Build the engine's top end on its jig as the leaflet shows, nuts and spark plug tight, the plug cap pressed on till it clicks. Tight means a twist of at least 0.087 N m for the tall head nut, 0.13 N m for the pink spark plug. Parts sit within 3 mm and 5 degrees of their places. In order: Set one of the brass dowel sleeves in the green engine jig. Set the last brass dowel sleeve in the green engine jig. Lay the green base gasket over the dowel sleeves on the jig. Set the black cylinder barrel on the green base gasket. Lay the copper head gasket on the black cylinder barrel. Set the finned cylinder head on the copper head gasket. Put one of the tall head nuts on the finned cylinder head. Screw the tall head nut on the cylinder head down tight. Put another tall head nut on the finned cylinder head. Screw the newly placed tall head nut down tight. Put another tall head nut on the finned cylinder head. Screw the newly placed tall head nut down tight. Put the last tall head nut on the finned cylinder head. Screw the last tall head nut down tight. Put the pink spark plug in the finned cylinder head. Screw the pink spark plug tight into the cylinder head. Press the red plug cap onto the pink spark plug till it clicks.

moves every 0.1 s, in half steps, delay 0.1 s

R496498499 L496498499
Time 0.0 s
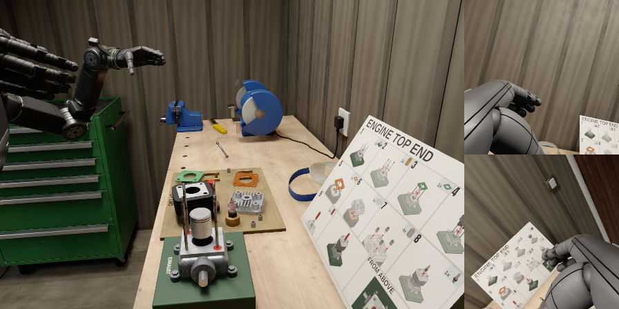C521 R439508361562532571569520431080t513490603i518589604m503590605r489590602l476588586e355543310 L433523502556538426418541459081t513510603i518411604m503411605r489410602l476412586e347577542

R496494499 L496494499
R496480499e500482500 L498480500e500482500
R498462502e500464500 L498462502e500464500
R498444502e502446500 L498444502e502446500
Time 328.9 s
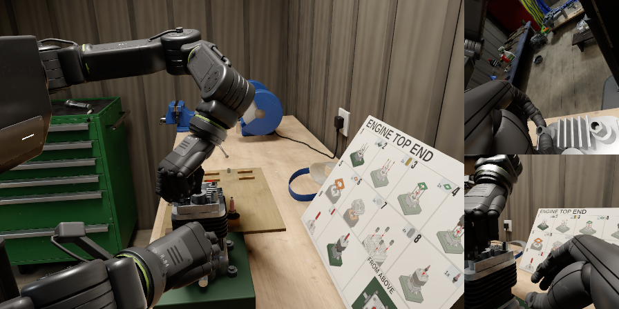C521 R480572347495562578586464535011t513527605i518551605m503551605r490552602l477553592e395555273 L474569375500600501576500565004t515474591i515452593m506462553r492464547l482465542e467512456

L502500502500396498500t500503500i500497500e482462562
L501498504498374500500i500497500
L501498504498366498500t501500500i500498500e467386532
L498496502496378499500t500499500i499497499m500501502r500500501l500500501e462352486
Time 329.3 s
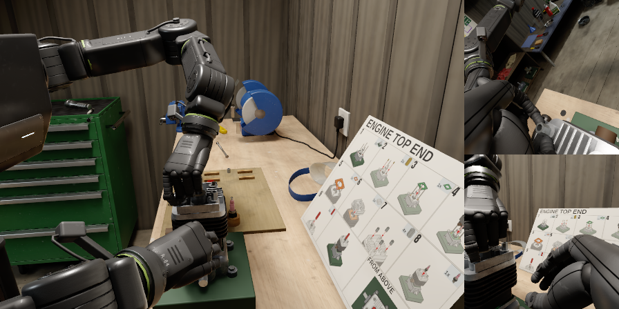C521 R480572348495562578586464535011t513527605i518551605m503551605r490552602l477553592e395555273 L475570376500600502521498598008t515476591i515449593m506462553r492464547l482465542e463503465

L496496501496408499500m500500505r500500503l500501503
L498494500496434499500i500499499m500500505r500501503l500502505e455358418
L497498504498450500500t500499500m500500505r500502505l500501503
L497498505500456502500m500500504
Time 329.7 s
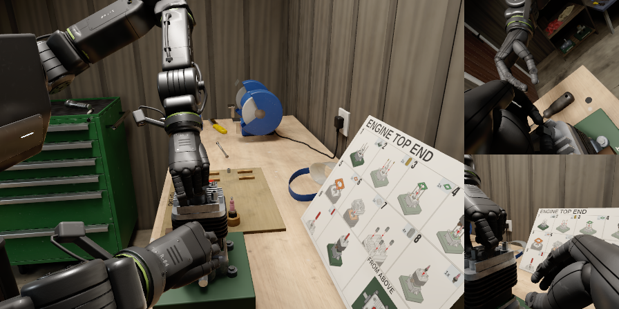C521 R480572347495562578586464535011t513527605i518551605m503551605r490552602l477553592e395555273 L475569375501600501475500597008t515475591i515447592m506463558r492466551l482467547e456479454

L495498507500456502500m500501504r499500503l500500501
L497498505500454500500r500500502
L500500508500428498500r500500502l500500501
L501500506500398498500l501500501e527548497
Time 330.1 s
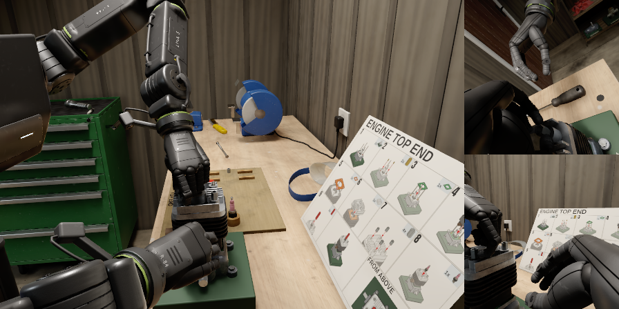C521 R480572348495563578586464535011t513527605i518551605m503551605r490552602l477553592e395555273 L474570376499600501450498586006t515474591i515447591m506464562r492466554l481467548e457482457

L500498502498370498500l501501502
L498496500498358498500e521514416
L496496501500356498500e510496388
L495498503500356498500l500500501e489470361
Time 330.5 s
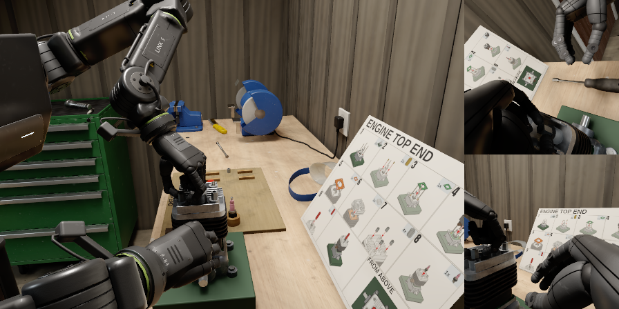C521 R480572347495563578586464535011t513527605i518551605m503551605r490552602l477553592e395555273 L475569376499600500404499528006t515474591i515447591m506464562r492466555l482468549e461486448

L493498505503354496500e464446342
L493498505503356496500e451450345
L493496503503390496500
L496498501502436498500
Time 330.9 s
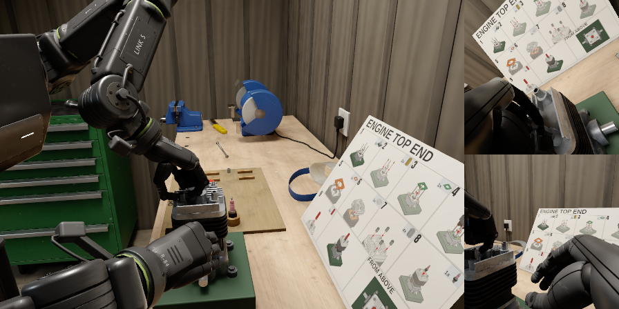C521 R480572347495562578586464535011t513527605i518551605m503551605r490552602l477553592e395555273 L474569377500600500413500451007t515475591i515447591m506464562r492466555l482467550e456479425

hold
hold
hold
hold
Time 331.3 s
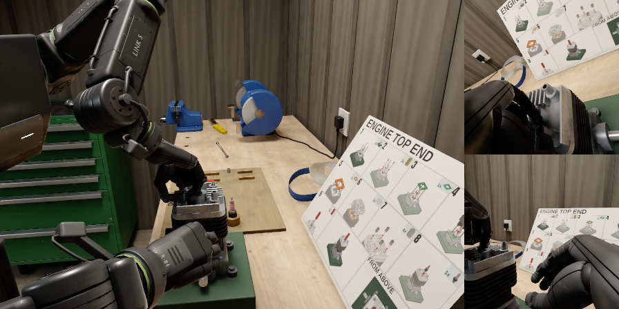C521 R480572348495563578586464535011t513527605i518551605m503551605r490552602l477553592e395555273 L474569377500600500419500442007t515475591i515447591m506464562r492466555l482467550e455479422

L498498502500502500500t499500500i500504500
L497498504500504500500i501505500
L499500504500506500500t500501500i501505500
L499500504500510500500i500505500
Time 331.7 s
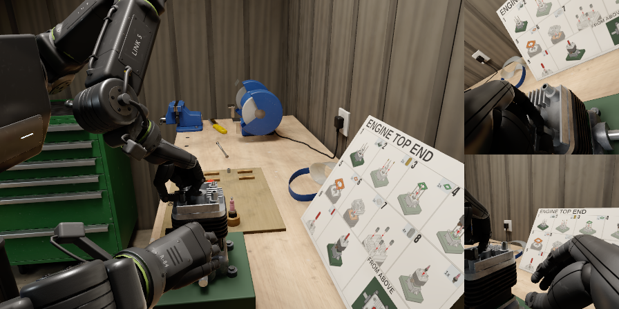C521 R480572347495562578586464535011t513527605i518551605m503551605r490552602l477553592e395555273 L474569377500600501418501443005t514475591i516451592m506464562r492466555l482467550e455479423

L499500504500526500500i500505500e498492510
L500498502500548500500i500505500
L500498502500582502500t500498499i500501499
L498498500500612502500t500494498i501503497m500500499r500500499l500500498e529518602
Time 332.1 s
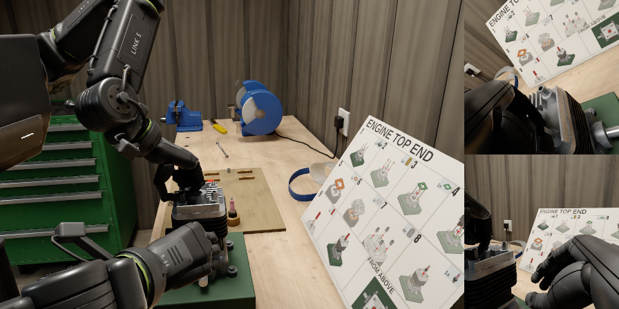C521 R480572347495562578586464535011t513527605i518551605m503551605r490552602l477553592e395555273 L475569377500600501407500464004t515475591i516454592m506464562r492466555l482467550e455477426

L498498500500634502500t501491497i502506495m500500497r500500497e534534633
L500498500498642500500i502507495l501500498
L500498500498644500500t501493497i501509495m500500497r500500498l501499498
L498498500498642500500m500500497r500500498e504538623
